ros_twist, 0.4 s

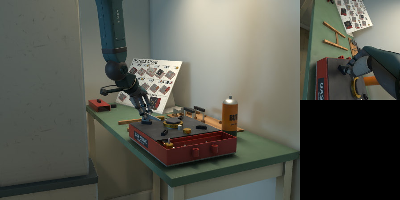R 306 -384 100, -9 -31 -95, 77 -62 13, 0, tips 18 39 124, 18 53 125, 4 54 125. Base. Camera -791 -52 383, 94 -30 -19, -31 -95 -1

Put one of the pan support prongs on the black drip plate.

twist: {linear: {x: 0.000, y: 0.000, z: 0.000}, angular: {x: 0.00, y: 0.00, z: 0.00}}
gripper: {position: 0.012}
thumb: {thumb_x: -0.007, thumb_y: -0.048, thumb_z: 0.012}
index: {index_x: -0.002, index_y: 0.039, index_z: 0.009}
middle: {middle_x: -0.001, middle_y: 0.027, middle_z: 0.006}
cmd_vel: {linear: {x: 0.000, y: 0.000}, angular: {z: 0.002}}
